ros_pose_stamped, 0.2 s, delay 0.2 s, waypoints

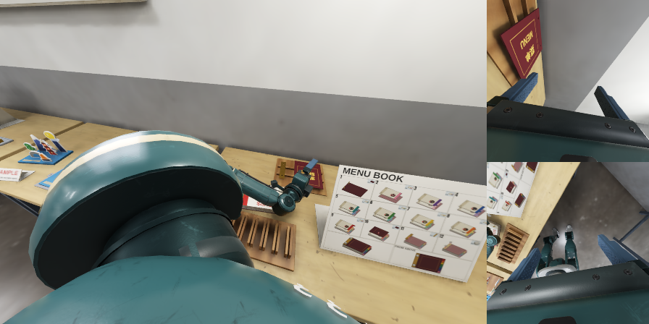R 375 -182 458, 0 0 -100, 0 -100 0, 110. L 549 339 142, 95 30 -3, 3 -1 100, 110. Base. Head 59 40. Camera 73 73 601, 40 65 -64, 86 -52 0
right_pose: {position: {x: 0.3746, y: -0.1818, z: 0.4575}, orientation: {x: 1.000, y: 0.000, z: 0.000, w: 0.000}}
right_gripper: {position: 0.1100}
left_pose: {position: {x: 0.5492, y: 0.3386, z: 0.1416}, orientation: {x: 0.431, y: 0.574, z: 0.565, w: 0.407}}
left_gripper: {position: 0.1100}
base: {forward: 0.0000, left: 0.0000, turn_left: 0.000}
head: {pan: 1.026, tilt: 0.700}

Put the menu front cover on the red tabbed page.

right_pose: {position: {x: 0.3748, y: -0.1817, z: 0.4573}, orientation: {x: 1.000, y: 0.000, z: 0.000, w: 0.000}}
left_pose: {position: {x: 0.5703, y: 0.3212, z: 0.1133}, orientation: {x: 0.431, y: 0.623, z: 0.534, w: 0.375}}
head: {pan: 1.024, tilt: 0.700}
